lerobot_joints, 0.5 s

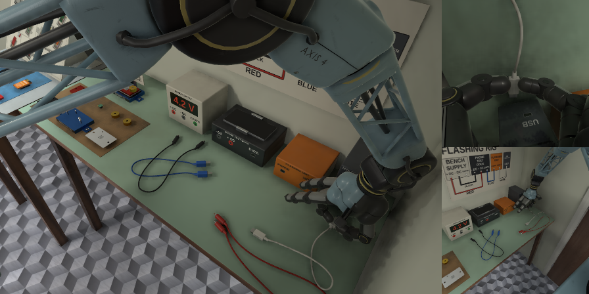R joints 37 62 10 77 -1 46 -121, 745 -361 26, 0 17 -99, 0 99 17, 9, tips 0 -19 158, 30 113 167, 0 13 160, -30 112 167. Torso joints 580. Camera 248 -457 676, 52 50 -69, 71 -70 3
{"j1.pos": 36.8, "j2.pos": 62.4, "j3.pos": 9.9, "j4.pos": 76.8, "j5.pos": -0.6, "j6.pos": 46.4, "j7.pos": -121.2, "grip.pos": 6, "thumb_x.pos": 0.0, "thumb_y.pos": -18.6, "thumb_z.pos": 157.8, "index_x.pos": 30.3, "index_y.pos": 112.9, "index_z.pos": 166.6, "middle_x.pos": 0.0, "middle_y.pos": 13.4, "middle_z.pos": 160.2, "ring_x.pos": -30.3, "ring_y.pos": 112.0, "ring_z.pos": 166.8, "t1.pos": 579.9}

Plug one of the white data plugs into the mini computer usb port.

{"j1.pos": 36.8, "j2.pos": 62.0, "j3.pos": 10.2, "j4.pos": 77.1, "j5.pos": -0.9, "j6.pos": 46.3, "j7.pos": -122.1, "grip.pos": 0, "thumb_x.pos": 0.0, "thumb_y.pos": -13.6, "thumb_z.pos": 155.4, "index_x.pos": 30.3, "index_y.pos": 104.2, "index_z.pos": 171.6, "middle_x.pos": 0.0, "middle_y.pos": 4.9, "middle_z.pos": 156.3, "ring_x.pos": -30.3, "ring_y.pos": 100.8, "ring_z.pos": 173.2, "t1.pos": 579.9}
